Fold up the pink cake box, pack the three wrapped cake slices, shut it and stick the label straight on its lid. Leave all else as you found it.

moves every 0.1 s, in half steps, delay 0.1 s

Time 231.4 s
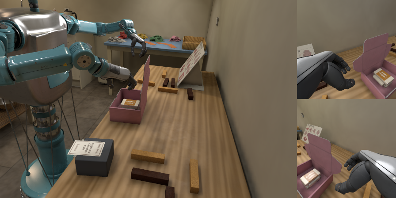C527 R482578435503581559600496501048t515513625i521578626m504575626e391551380 L494578549489581443403503523027t515474624i522432625m504431625e423560625

R563508527517522504500t500510500i500494500m500495500 L573508447485486506500
R544530542510514503500t500501499i500497499m500498499e540508523 L546530443490490503500
R525542545504508501500t501506499i500494499m500496499e529510518 L521542449494494501500
R511540537t500504500i500499500m500499500 L502542459
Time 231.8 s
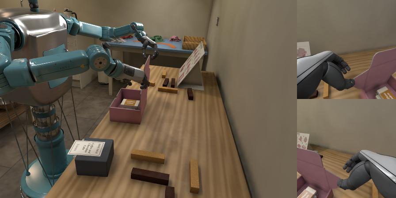C527 R494581442509574566599500487033t515521625i521569625m504569625e400553385 L508581538490575434401499515027t515474624i522432625m504431625e432565615

R501528522t500506500i500497500m500499500 L497526476
R499508508t500501500i500502500m500501500 L497510492
Ri500501500
Rt500499500
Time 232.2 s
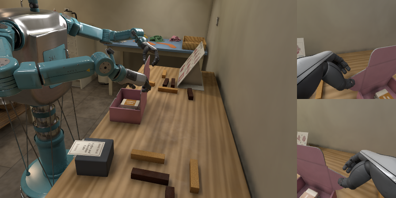C527 R495585446510574566599500486027t515526624i521567625m504568625e401555386 L508585533491574434401500514027t515474624i522432625m504431625e432567614

R500502502 L500502498
R501512510 L499512490
R503524520 L497522478
R506530525 L496530472
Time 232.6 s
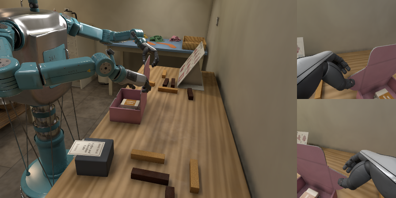C527 R495588448509574566599500486028t515525624i521568625m504568625e401556386 L507588531491574434401500514027t515474624i522432625m504431625e433568613

R506532527 L496532472
R506530525 L496530474
R503526522500498500500 L497524476
R502514512 L498514486
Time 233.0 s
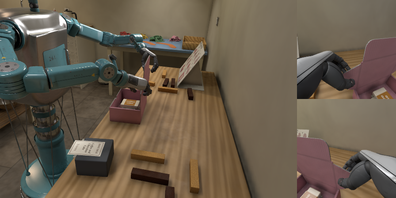C527 R497594453509574566599500486028t515525624i521568625m504568625e404559389 L506594526491574434401500514027t515474624i522432625m504431625e433571610

R501504504
L500500500
hold
Rt500503500i500498500m500498500 Lt500498500i500503500m500503500
Rt500505500i500495500m500496500 Lt500495500i500505500m500505500
Rt500505500m500496500 L500500500i500505500
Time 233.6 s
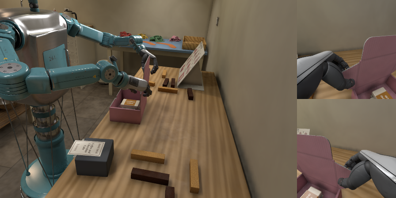C527 R497594454509574566599500487025t515527624i521566625m504567625e404559389 L506594525491574434401500514023t515473624i522435626m504434625e433572609

Rt500505500i500495500m500496500 Lt500496500i500505500m500505500
Rt500504500i500495500m500496500 Lt500496500i500505500m500505500
Rt500504500i500495500m500496500 Lt500496500i500506500m500505500
Rt500504500i500495500m500495500 Lt500496500i500506500m500505500
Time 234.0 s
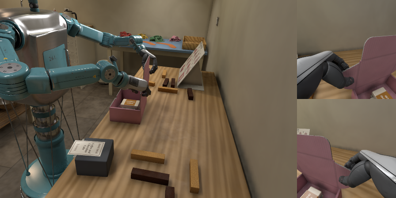C527 R497594454509574566599500487014t515532624i521560625m504562625e404559389 L506595525491574434401500514012t515467624i522441626m504440625e433572609

Rt500504500i500495500m500495500 Lt500496500i500506500m500505500
Rt500504500i500495500m500495500 Lt500496500i500506500m500505500
Rt500504500i500494500m500495500 Lt500496500i499501499m500505500
Rt500505500i500494500m500495500 Lt500495500m500505500
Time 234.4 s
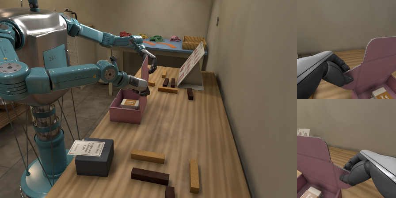C527 R497594454509574566599500487003t516537624i521555626m504556625e404559389 L506594525491574434401500514002t515463624i521446626m504446625e433572609

Rt500505500m500495500 Lt500495500m500504500
Rt500502499i500497499m500499500 Lt500495498i500506499m500501499
Rt500508497i499493497m500499499 Lt501490496i500510498m500503498
Rt501514494i499490495m500497497 Lt501485493i499512496m501505496
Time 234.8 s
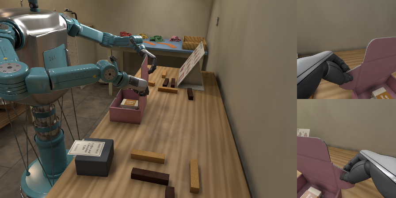C527 R497594454509574566599500487000t515538625i521552626m504554625e404559389 L506594525491574434401500514000t515461624i521448625m504447626e433572609

Rt501516493i499489495m500496497
R500500500500504500500t501516494m501495498 L498500500500496500500t501484494i499511496m500506497
R494500501500520500500i499489496 L494502501500480500500m500505498
R486502504500538500500 L488502500502462502500t502485495
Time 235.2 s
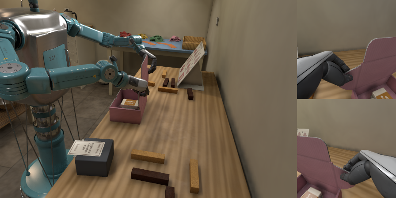C527 R496595454513574566598500481000t515539624i522552625m504553625e404559389 L506595525495574433400500508000t515461624i521449625m504447625e433572610

R481502509500554500500 L479502497502446502500
R480502513500566500500 L475502493500434500500
R480502517500570500500 L474502488500430500500
R479500521502570500500e541534547 L473502484500428500500
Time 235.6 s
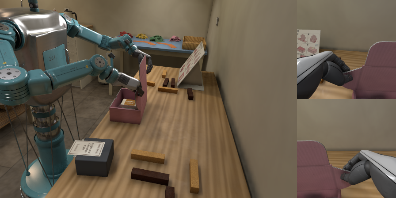C527 R493595455540575553580500440000t514540624i522551625m505556626e404566391 L503595525524575438407500464000t514461624i521450625m504445626e431579606

R482500527502568500500t504514495m500491496e555530561 L475502479498432500500t504485495i499508497m500509496
R482500533502562500500e561528574 L476502473498438498500
R486500544500540500500t507512496m500488494 L476500461500458500500
R488504556500518500500 L473502453500480500500t505488496i498512495m501510495
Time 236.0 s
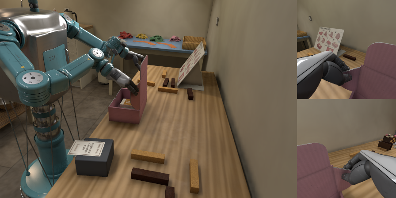C527 R490594458559574532548499412000t513542623i522553626m505556626e414571403 L499594522548574454430500428000t515459624i522446627m504447625e436585590

R477512554499506494500i498487494m500491495 L466510456499496494500t503487495m501506497e501512465
R466520545498500488500i498486494m500494497 L455520466498502488500m501502499e488518490
R456530533498494484500t502514495m500498499 L449532479498508484500e475526512
R453540523497488482500 L448542487497512482500t497489496i499520493e466530529
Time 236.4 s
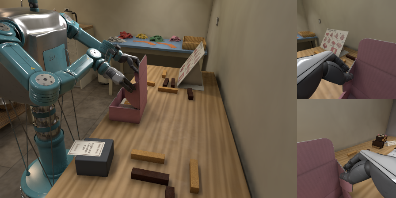C527 R484596465567568528543494410000t518540624i522558627m504552624e415576408 L491596518557569455434507425001t520459624i520440628m504447625e434589587

R456548516495484482500 L451550495497516482500t497487495i500520493m500505497
R460554514496484484500 L455556496497518482500
R465562511496484484500 L461560497499518482500
R469564510494482485500t499513495i498481493e465522485 L467560495499518482500
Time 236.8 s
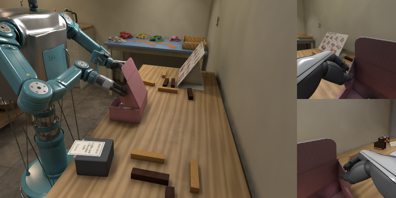C527 R475604466575558531548483414000t519540624i522559627m504552624e407582404 L483604520564558451431517430001t520460624i523439628m504449624e425594596

R475564508494482485500 L473560496500518484500
R481564507494484487500t497514495m500499500 L479560495500516486500e473506526
R485560508495486491500e463532497 L485558492503514490500
R489552508495486493500m500501501e467528499 L489550492503514492500t499484494m500502500
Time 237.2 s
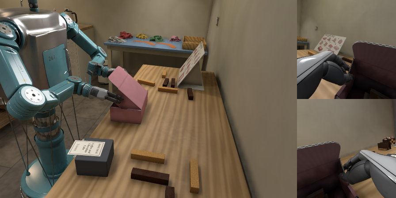C527 R471614466580549534551473418003t519538625i524560628m504551624e400587402 L478614521568550446429527435002t519462624i524440628m504450624e418596601

R495536507t496515495m500498499 L493534493501512496500
hold
R501514508
hold
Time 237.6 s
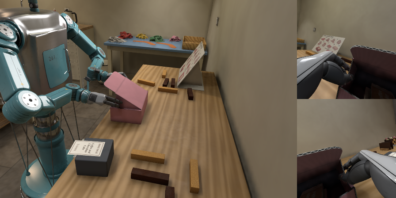C527 R470617466581546535551471419004t519536625i524560628m504550624e397589402 L477617521569547444429530437003t519462625i524439628m504450625e417597602

Rt497513496i497484495 Lt499487496i497516495m500501500
R503510506t499504499i499494499m500499500 L503506493t500496499i499505499m500501500
R505508503497494507500t500499500i500501500m500501500 L505504495t500501500i500499500m500499500
Rt500499500i500501500m500501500 Lt500501500i501499500m500498500
R501506504t500498500i501503500m500502500 L499502496t500501500i500498500m500498500
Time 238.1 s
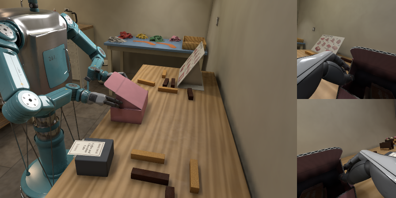C527 R470617466580547536553471420007t520534625i523562628m504551624e397589402 L478618521567548444427529438006t519464625i523437628m504449625e417596603

R482496505t499498499i500503499m500503500 L482494501t500502500i500498500m500497500
R465486507t499495499i500507498m500507500 L464482505t499505500i500495499m500492500
R452478507t497490499i500512497m500512501 L453476509t498510499i499494496m500487500
R451476499498498502500t496492499i499512495m500511501 L454474515502502502500t497507500i498495496
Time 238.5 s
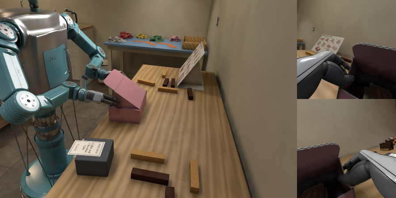C527 R463614467579549537554471421017t519530625i523567627m504557624e395589400 L471614522566548443426528439017t519469625i523432627m504441625e415597605

R475478469497490507500t497498500i498503497m500508501e479462452 L485476535505510505500t497503499i498499497
R502480441494480513500i498496500e469424424 L518480556508520511500t498500500i499503500e503426580
R520480424492476517500i499493501e455402413 L538480569510524515500e501398595
R523482420494474517500e445402425 L542482571512526514500t499500500i500503501e492394586
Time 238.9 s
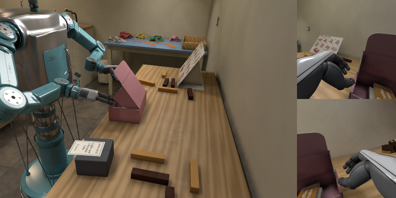C527 R462610457570556544565473429025t516527625i521569625m504565625e389576387 L472610532556556439418526449024t516472624i521432625m504434625e414583620

R520484428496478515500i500497500e447416443 L539484561510522513500
R514488443496482513500 L531488550508516511500
R510492468 L518492530505510505500
hold
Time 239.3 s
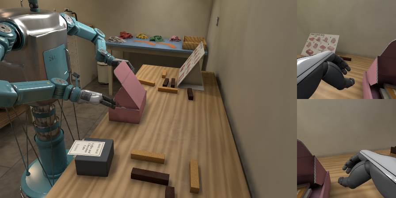C527 R464607445559563550576478439023t516527625i521566625m504565625e380562378 L478608542543563436410522462023t515472624i521434626m504434625e411568630

hold
hold
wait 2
R498500502
L500500498
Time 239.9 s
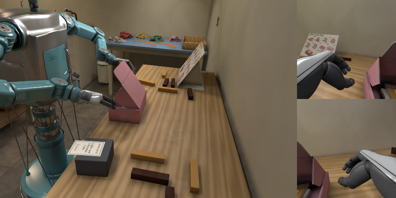C527 R464607445559563550576478439023t516527625i521566625m504565625e380562378 L478607542543563436410523462023t515472624i521434626m504434625e411568630

hold
hold
hold
R510488501484488504500t499506500i500495500m500496500 L514504496503512510500t500506500i500495500m500494501
R521472503469476508500 L527508490505526520500t500511500i500489500m500489501
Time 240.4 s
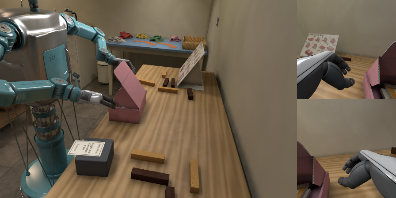C527 R464607445558564550577477440023t516527625i521566625m504565625e380561378 L478608542542564435410522463023t515472624i521434626m504434625e412568630

R529460504455468512500i500495500m500496500 L541508488508536525500t500516500i500484500m500484500
R531456506450464515500t500506500i500495500m500496500 L544508486508540529500t500518500i500482500m500482500
R529458506454464515500t500505500i500495500m500496500 L540504484508538527500t500515500i500486500m500486500
R525464505457468512500t500505500i500495500m500496500e535450507 L536504485505534523500t500509500e555446476
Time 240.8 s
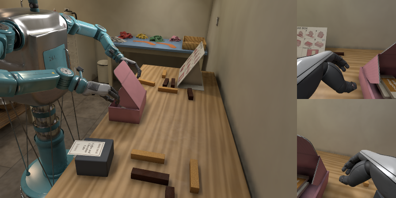C527 R470599446541583538590470469010t515535625i521559626m504560625e385552378 L485610539511573432401505489059t515490625i521415626m504416626e419560629

R521468505461472510500t500506500i500494500m500495500 L532506485505532521500
R519470505465476509500t500506500i500494500m500496500 L531504490507528519500
R517474508467476511500m500495500 L527504490507524517500
R516474510469476508500m500495500 L527504490507524517500
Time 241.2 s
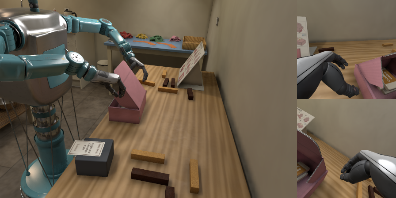C527 R474593446528594521596472496000t515541625i521553626m504555625e393543380 L491611536485575436401490511071t515496625i522410626m504410626e431549621

R515468520471472512500t501506498i499495498m500499499 L527506480504524516500e536514458
R514452540473462522500t502519493i498487495m500496498 L529510462504522514500e539532448
R509438563478452531500t502523490i498485493m500495497 L527518450503516510500
R502430585487448538500t502514495i499490496m500497499 L524520440
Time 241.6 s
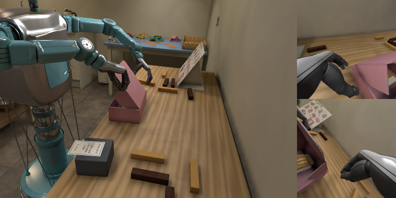C527 R477585452513599506596486524000t514544624i521552626m504552624e403531387 L497613531467575442406479526071t515496625i522410626m504410626e439553611

R496440600495454535500t502504498i501495498m500501500 L516522445500500502500
R495460610499468524500t502501499i502497499 L508522458
R498484611500482514500m500501500e564480578 L503522475
R502502613e555484577 L498522486
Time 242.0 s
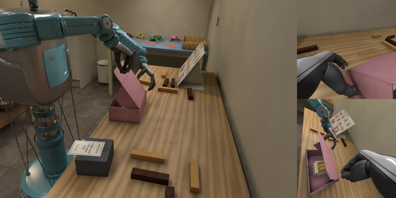C527 R475574473491600502586507551000t514543624i521552626m504552624e418524403 L500617520465574443407477527071t515496625i522410626m504410626e443556602

R505510606e550486580 L495522493
R504512596500500500500 L491520495
R501512581 L492520497
R499512565 L490520499
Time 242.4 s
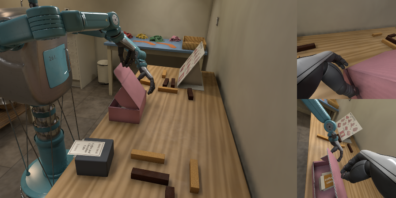C527 R476576495488599501585509553000t514543624i522552626m504552624e427522419 L499622519466574443406478527071t515496625i522410626m504410626e443558601

R500508544 L492520499
hold
Ri500498499 Lt494496500
R500500498 L496510499t493494500
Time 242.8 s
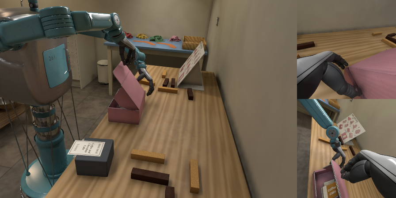C527 R476577503489599501585509552000t514543624i522552626m504552624e429522423 L498623519465574443407477527075t520500624i522410626m504410626e443558601

R500500500 Lt492494500
Lt491493500
Lt491492500
Lt490492500
R504500497 Lt490491500
Lt489491500
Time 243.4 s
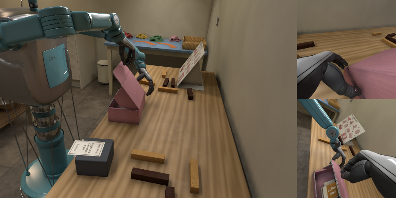C527 R476577503489599501585509552000t514543624i522552626m504552624e429522423 L497623519465574442407476527074t518499624i522410626m504410626e443558601

Lt489490500
Lt489490500
Lt489489500
R498502502 Lt488489500
R479512507500496498500
R455526510499492496500 Lt488488499
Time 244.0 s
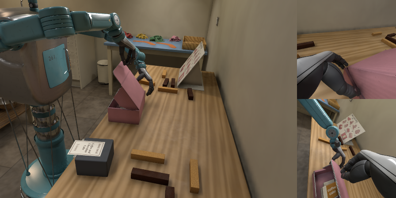C527 R475577503489599501585509553000t514543624i522552626m504552624e429522423 L497623518465574442407476527073t517499624i522410626m504410626e443558601

R439542511501486492500e493502483
R431556510500482488500 Lt487487499
R434566507498480484500
R440574506497478482500 Lt487486499
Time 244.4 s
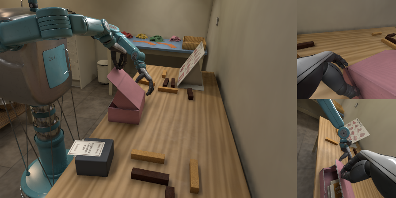C527 R462587505497600500579502562000t514544624i522552626m504553624e428525419 L497623518464574442407476527073t516498624i522410626m504410626e443558601

R448582505497478482500
R454584503495478480500
R462584501495478479500t501507497i499493498m500498499 Lt487485499
R468582503492476475500t503520492i498485494m501494498e507566505
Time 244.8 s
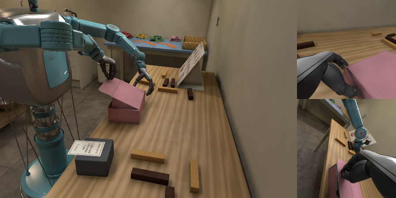C527 R452604506512599498567493574000t514544624i522552626m504553624e430537418 L497622518464574442407476527073t516498624i522410626m504410626e443558601

R474580502492476473500t504530484i497478489m501490495e503566510
R480574503492478471500t506534481i496476487m501490495e501564510 Lt487484499
R486566502490482469500t506533480i496476486m500489494 Lt487484498
R490560501490486469500i496476487
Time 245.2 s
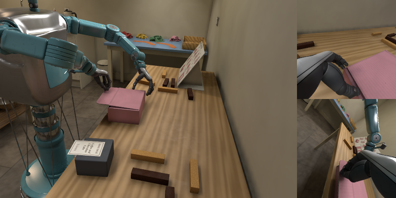C527 R447620506532595496552486584000t513549622i522549625m504552624e430551420 L497622518464574442407476527072t516498624i522410626m504410626e443558601

R494556499493490477500i497477487 Lt487484498
R498554498496494486500t507527482i498481489 Lt487484498
R500552498497498494500t506521487i499485492m503492496e495538509
R504542497t504515491i500489495m503495497e497526508 Lt487483499
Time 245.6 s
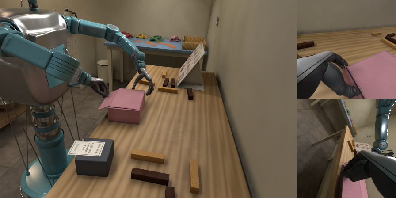C527 R445630506546588495544482588000t512552620i521545623m501551624e429562423 L497622518464574442407476527072t515497624i522410626m504410626e443558601

R506508499t503508495i502494498m503497499e500502502
R508472499t502500499i504499500m502499500e503478495
R510454499t502495501i506504502m501500501e507464493 Lt487483498
R514450498e507460493 Lt487486498
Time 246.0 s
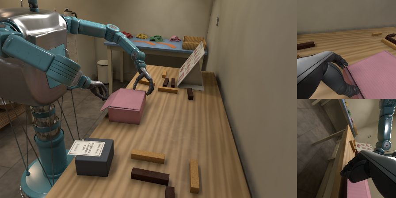C527 R444630506546588494544483588000t513550620i523546624m504552624e429559422 L497622518465574442407476527068t515494625i522410626m504410626e443558601

R524452497m499502501e505458491 Lt487487498
R532458495t498496500i501503501e503458492 Lt487488498
R542472496e503464492 Lt487489498
R552484495i502503501e501472492
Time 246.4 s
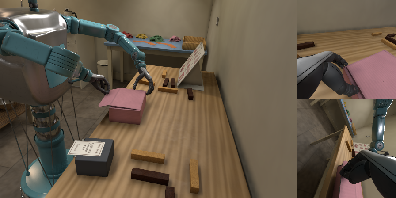C527 R448621506546589494544483588000t513549620i524547625m503552625e430551421 L497622518464574442407476527068t515493624i522410626m504410626e443558601

R559488492t498496501e499478492 Lt487490498
R561488491e499478494 Li500503500
R551488493i501504501e499480496 Lt487493499
R542484496e502476498 L496522503501502496500t487494499
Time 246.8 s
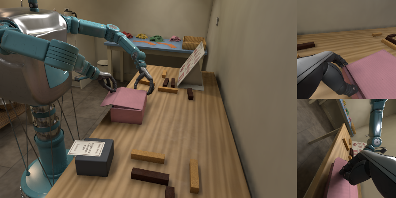C527 R459618504546589494544483588000t512547620i525548625m502554626e430546419 L498622518465574442407476527066t515491624i521410626m504409626e443558601

R526488498e502482500 Lt487496499
Rt500499500i501503501
Lt487497499
Rm500499500 Lt487498499
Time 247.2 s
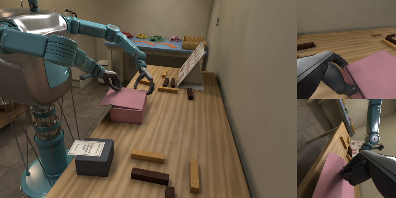C527 R464616504546588494544483588000t511546620i524547625m502554626e430544419 L498622518465574442407476527066t514492625i521411625m504410626e444558601

Rt500500501
Lt487499498
R500504500t501500501m501499500 Lt488500498
Ri500502500m501499499
Lt488501499
Lt488502499
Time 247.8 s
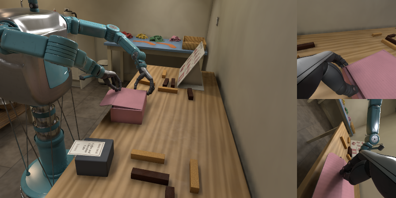C527 R463616504546588494544483588000t511546621i524547625m503554626e430544419 L498622518465574442407477527067t515493624i521411625m504410626e444558601

R502502502
Rm500498499 Lt488503499
R493502507i501503501 Lt497498500i500505500m500505500
R478504517500498500500 Lt500498500
R463508523 Lt500501500i499500500m500501500
